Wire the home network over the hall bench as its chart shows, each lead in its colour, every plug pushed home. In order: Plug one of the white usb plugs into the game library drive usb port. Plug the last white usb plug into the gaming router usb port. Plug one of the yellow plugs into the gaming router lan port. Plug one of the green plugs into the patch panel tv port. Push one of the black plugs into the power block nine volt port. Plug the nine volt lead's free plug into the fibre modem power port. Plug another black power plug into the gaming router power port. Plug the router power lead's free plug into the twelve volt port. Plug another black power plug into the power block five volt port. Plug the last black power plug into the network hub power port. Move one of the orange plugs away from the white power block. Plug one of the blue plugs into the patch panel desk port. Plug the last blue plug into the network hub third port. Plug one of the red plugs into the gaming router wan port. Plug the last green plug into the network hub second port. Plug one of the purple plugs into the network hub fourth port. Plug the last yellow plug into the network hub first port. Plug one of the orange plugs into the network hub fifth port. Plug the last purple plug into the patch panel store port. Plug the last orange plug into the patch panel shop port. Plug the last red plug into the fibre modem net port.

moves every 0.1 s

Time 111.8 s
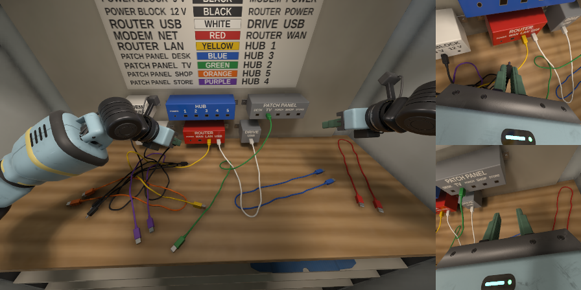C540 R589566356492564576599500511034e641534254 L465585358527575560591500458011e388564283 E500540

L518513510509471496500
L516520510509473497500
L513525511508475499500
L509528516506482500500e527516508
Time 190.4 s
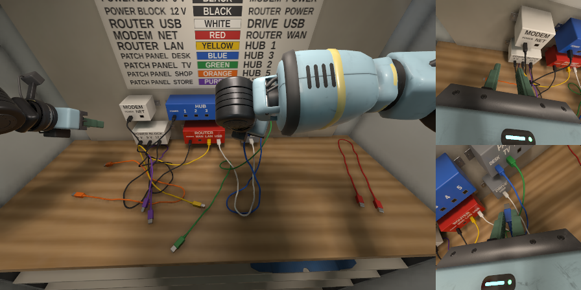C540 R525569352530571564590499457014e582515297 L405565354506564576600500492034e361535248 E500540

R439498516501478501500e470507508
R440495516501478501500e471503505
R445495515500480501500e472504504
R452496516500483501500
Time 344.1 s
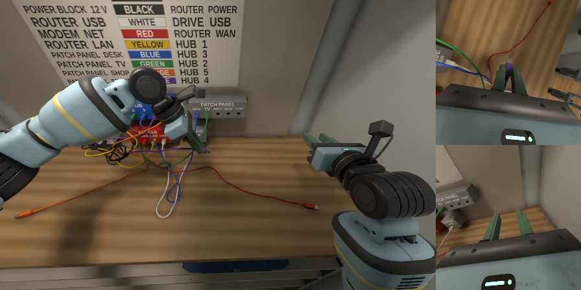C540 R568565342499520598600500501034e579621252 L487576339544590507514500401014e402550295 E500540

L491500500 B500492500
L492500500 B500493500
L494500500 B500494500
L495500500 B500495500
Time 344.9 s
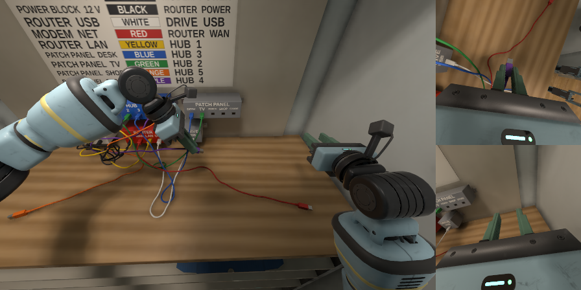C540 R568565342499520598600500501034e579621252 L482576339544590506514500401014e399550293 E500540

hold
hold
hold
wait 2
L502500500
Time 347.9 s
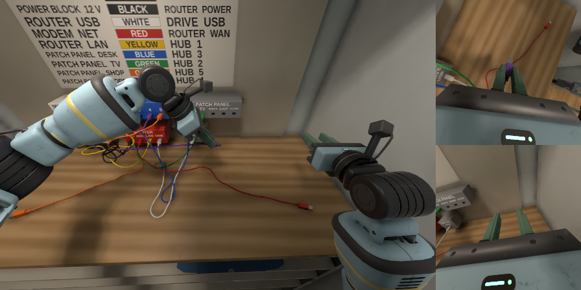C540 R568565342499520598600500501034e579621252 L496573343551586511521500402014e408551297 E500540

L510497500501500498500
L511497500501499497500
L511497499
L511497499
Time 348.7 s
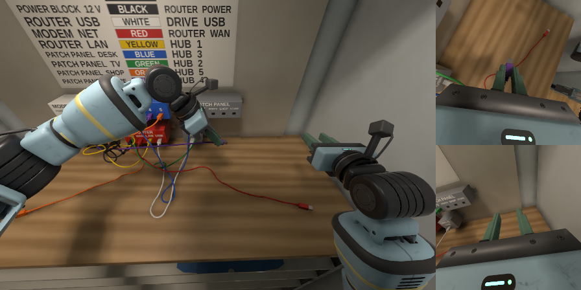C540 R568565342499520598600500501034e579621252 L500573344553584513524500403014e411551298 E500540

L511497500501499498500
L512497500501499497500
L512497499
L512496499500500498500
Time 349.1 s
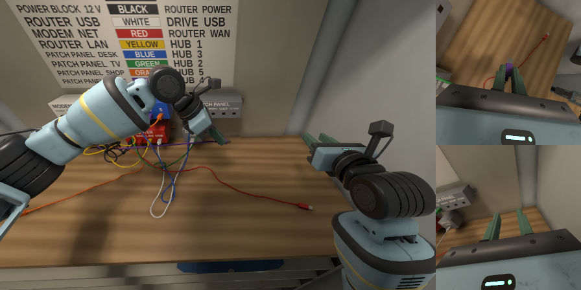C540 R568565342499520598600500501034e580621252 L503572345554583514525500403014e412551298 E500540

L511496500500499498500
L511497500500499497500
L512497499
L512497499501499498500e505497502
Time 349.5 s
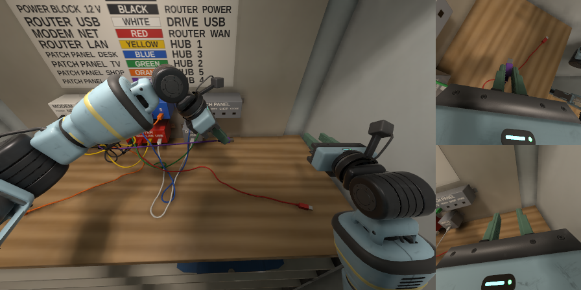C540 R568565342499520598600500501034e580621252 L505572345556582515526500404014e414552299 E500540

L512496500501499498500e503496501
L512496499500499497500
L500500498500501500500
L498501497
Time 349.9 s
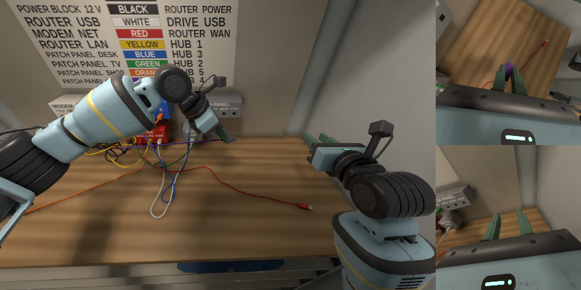C540 R568565342499520598600500501034e580621252 L507571346556581516528500404014e414550299 E500540

hold
hold
hold
hold
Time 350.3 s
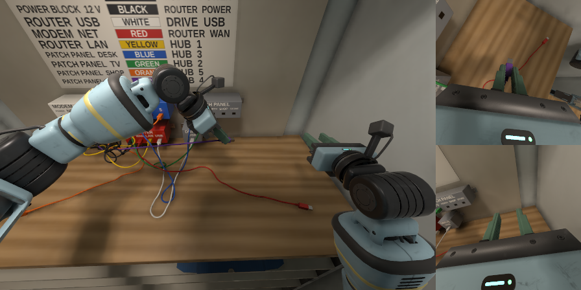C540 R568565342499520598600500501034e579621252 L506572345555582516527501404014e413550299 E500540

hold
hold
hold
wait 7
L505498498
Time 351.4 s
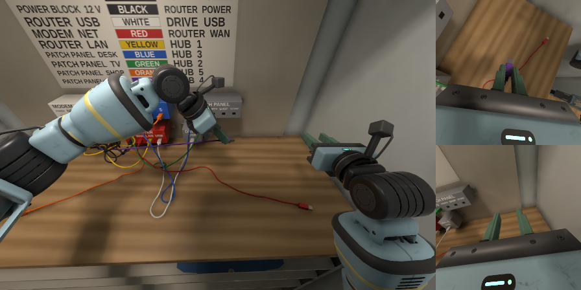C540 R568565342499520598600500501034e579621252 L506572345555582516527501404014e413550299 E500540

L507498499499500498500
L509498500500499498500
L510498500500499498500
L511498500500499498500
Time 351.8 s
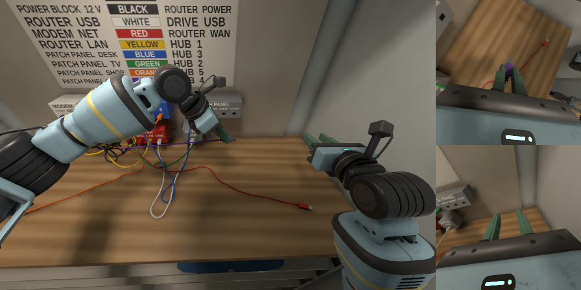C540 R568565342499520598600500501034e580621252 L507571346556581517528500404014e415551299 E500540

L511498500500498498500
L512498500500498498500
L512497499
L512497500500499497500
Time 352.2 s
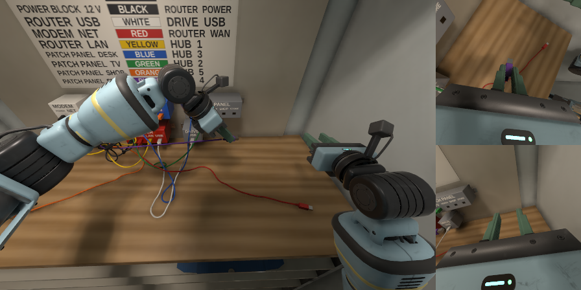C540 R568565342499520598600500501034e580621252 L509571347556581518531500405014e416551300 E500540

L512497500501498497500
L513498499
L513497499500499498500
L513497500500498497500
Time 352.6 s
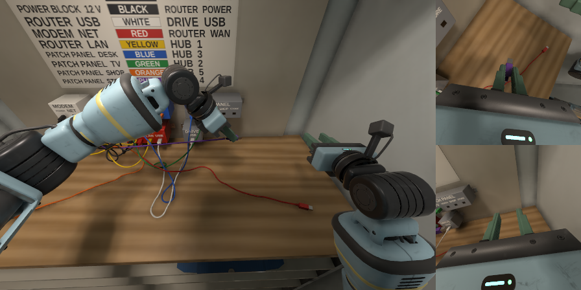C540 R568565342499520598600500501034e580621252 L511571347557580520533500406014e418551300 E500540

L513497500
L513498499500499498500
L512497500500498498500
L513497500501498497500
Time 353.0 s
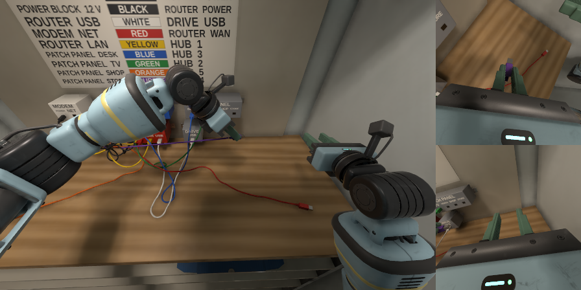C540 R568565342499520598600500501034e580621252 L514570348557579522536500407014e420551301 E500540

L513497500
L513498499500499498500
L513497499500498498500
L512497500500498497500
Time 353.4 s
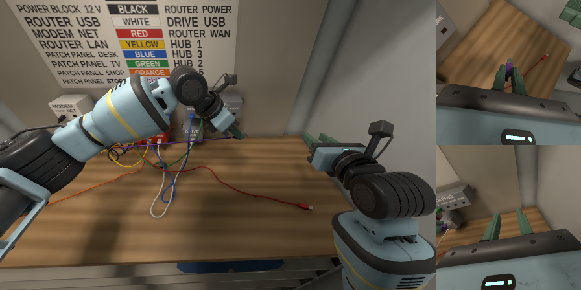C540 R568565342499520598600500501034e580621252 L516570349558578524539500408014e421551301 E500540

L512497500
L513498500501499498500
L513497499501498498500
L512497499500498497500
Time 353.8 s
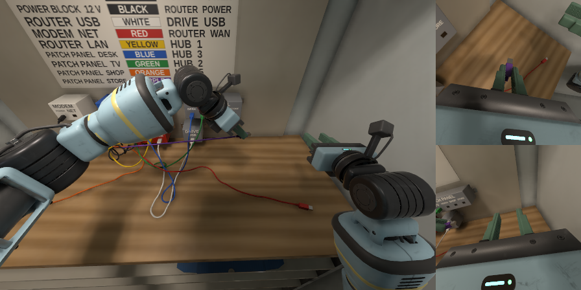C540 R568565342499520598600500501034e580621252 L519570350558577526541500409014e423551301 E500540

L512497500500499497500
L513497500500499498500
L513497500501498498500
L513498499
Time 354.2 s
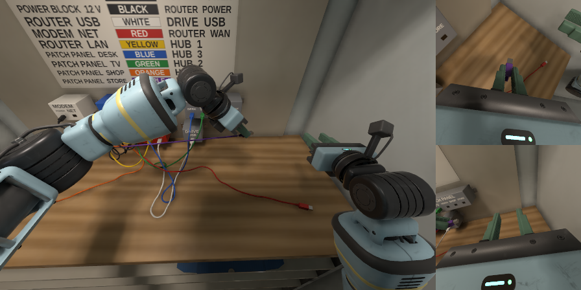C540 R568565342499520598600500501034e580621252 L521570351558576528544500410014e425550302 E500540

L513497499500499497500
L513497500500499497500
L513497500501499497500
L514497499501498497500
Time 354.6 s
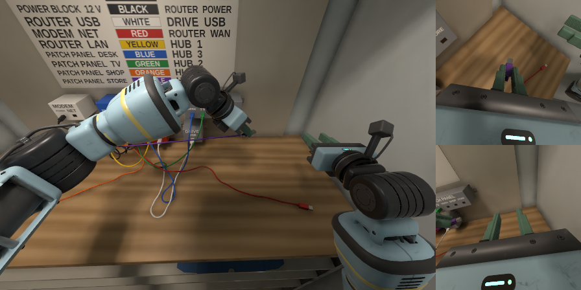C540 R568565342499520598600500501034e580621252 L523569352559575529545499411014e427551302 E500540

L513498499
L511498498
L501500499500500500500
hold
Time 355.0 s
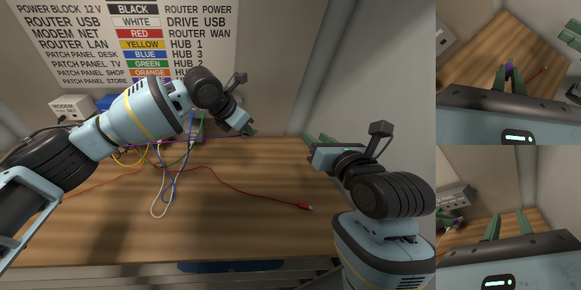C540 R568565342499520598600500501034e580621252 L525569352559575531547500412014e427551302 E500540

hold
hold
hold
hold
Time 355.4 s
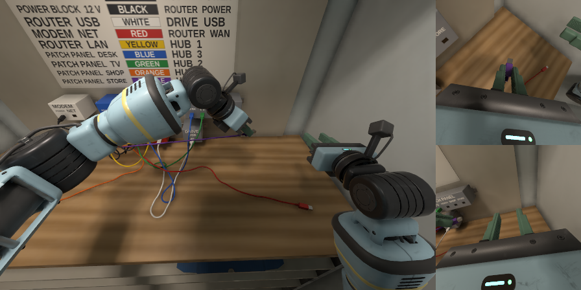C540 R568565342499520598600500501034e579621252 L523570353558575531547500412014e427551302 E500540

hold
hold
hold
hold
L505498499500499499500
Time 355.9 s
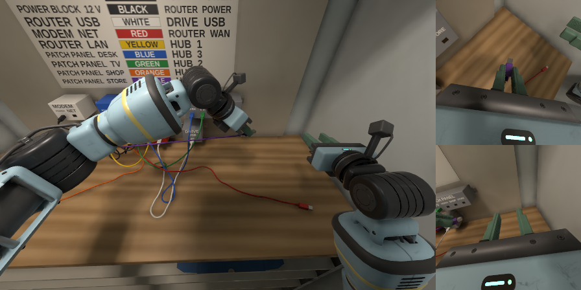C540 R568565342499520598600500501034e579621252 L523570353558575531548500412014e427551302 E500540

L504499502500494498500
L504499504501489498500
L504500505501487498500
L504499505501487498500
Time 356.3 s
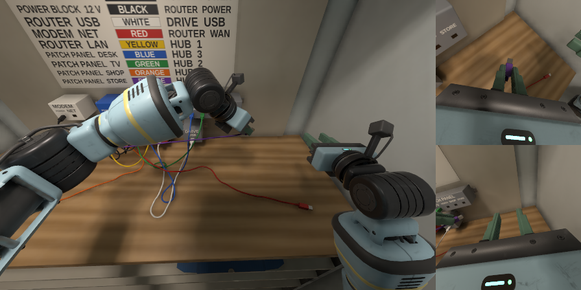C540 R568565342499520598600500501034e579621252 L523570355553574541561500421014e427550302 E500540

L503500505501487497500
L503500505501487498500
L503500505501487498500
L504499505501487498500
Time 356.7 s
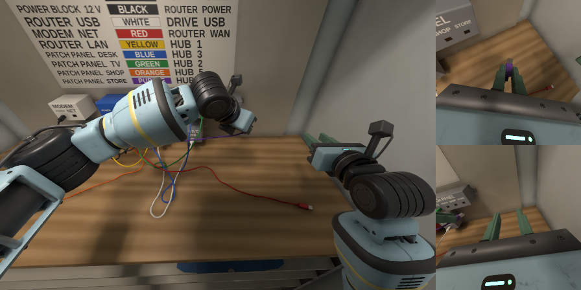C540 R568565342499520598600500501034e579621252 L522570358546572552575500434014e428550302 E500540

L503499505501487498500
L502499505501487498500
L502500505501487498500
L503500505501487498500e510496501
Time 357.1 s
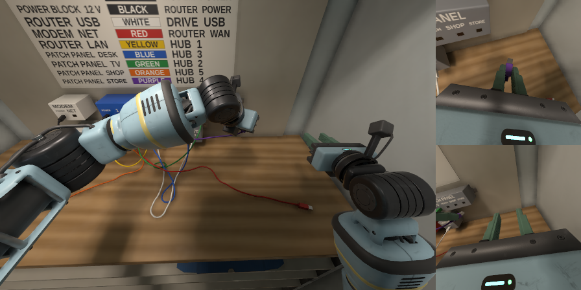C540 R568565342499520598600500501034e579621252 L521571361536571561587500450014e431550303 E500540

L502500506501488499500
L502499506501489499500
L502500505501490499500
L501500505501491499500
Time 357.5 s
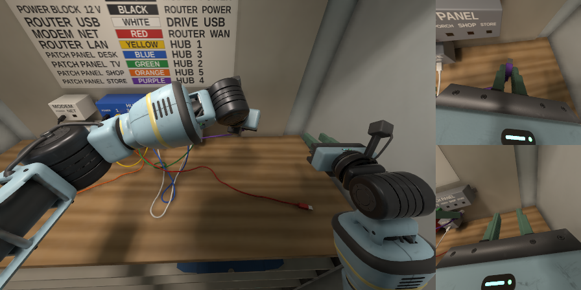C540 R568565342499520598600500501034e579621252 L520571363526569567593500464014e435549303 E500540

L501500505501492499500
L502500505501492499500
L501500505500492499500
L501500505500492499500
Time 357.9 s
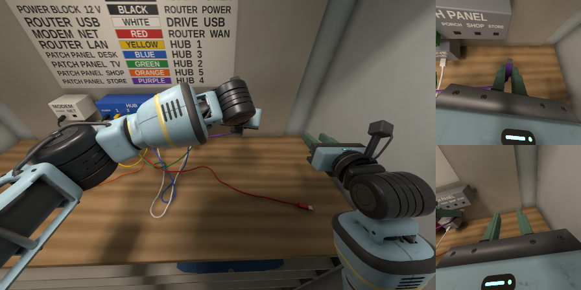C540 R568565342499520598600500501034e579621252 L519571366518569570597500476014e438549303 E500540

L501500506501492499500
L501501505501492499500
L501501505500493499500
L501500505500493500500
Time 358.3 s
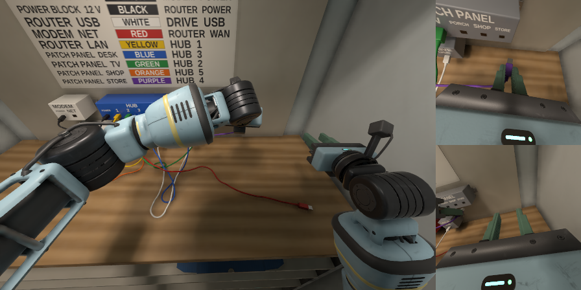C540 R568565342499520598600500501034e579621252 L518572369510568572599499486014e442549303 E500540

L500500505501492500500
L500501505501492499500
L500501505500492499500
L500500505500493500500
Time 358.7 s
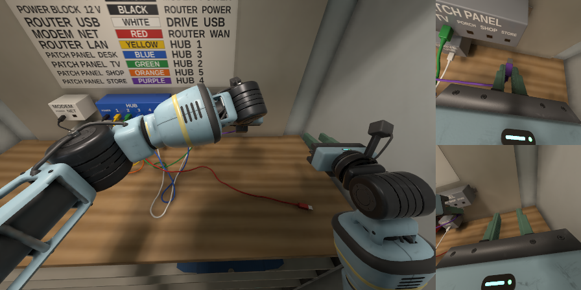C540 R568565342499520598600500501034e579621252 L517572371502568573600500498014e446548303 E500540

hold
hold
hold
L501498504
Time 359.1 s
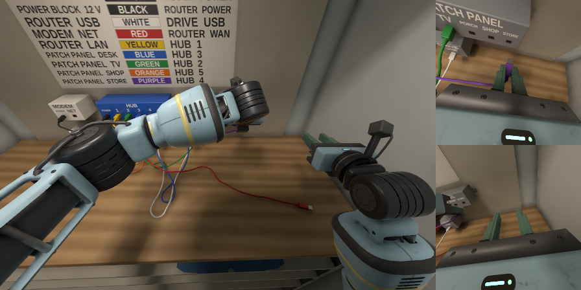C540 R568565342499520598600500501034e579621252 L517572372500568574600500500014e447548303 E500540

L499497508
L498496510
L497496511500499499500e500494500
L498497509
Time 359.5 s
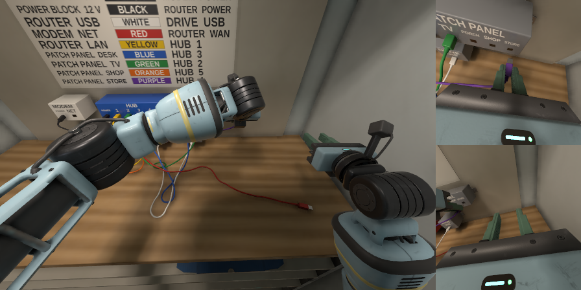C540 R568565342499520598600500501034e579621252 L515571376500568574600499501014e447547303 E500540

L499497507
L500498504
hold
hold
L501499500
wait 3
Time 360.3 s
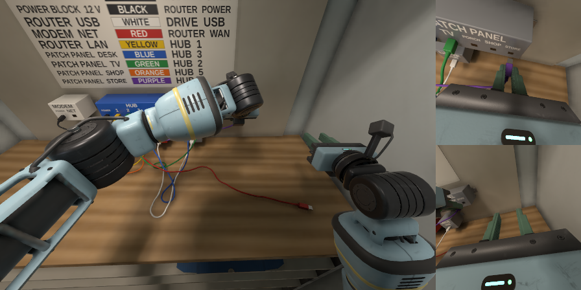C540 R568565342499520598600500501034e579621252 L514570377500568573600499501014e447546303 E500540

hold
L501499502501500500500
L500499504
L501500505
L502500505
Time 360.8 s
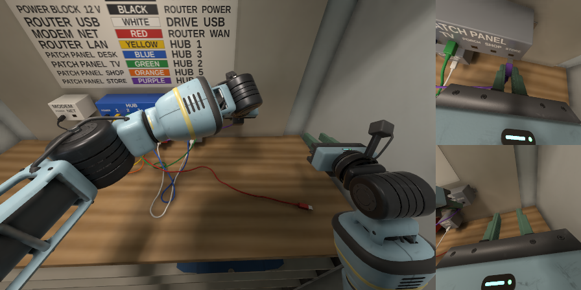C540 R568565342499520598600500501034e579621252 L514570379499567574600500501014e448546303 E500540

L502499505
L501499505
L502499505
L502499505
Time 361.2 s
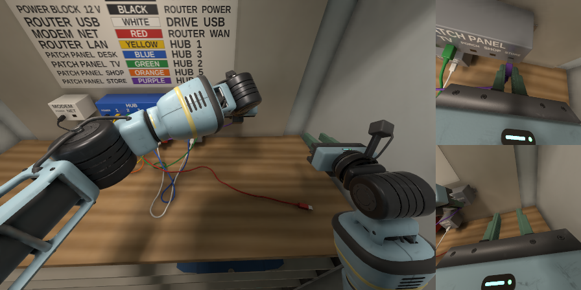C540 R568565342499520598600500501034e579621252 L514571381499567574600500501014e449546303 E500540

L502499505
L501499505
L501499506
L501499507
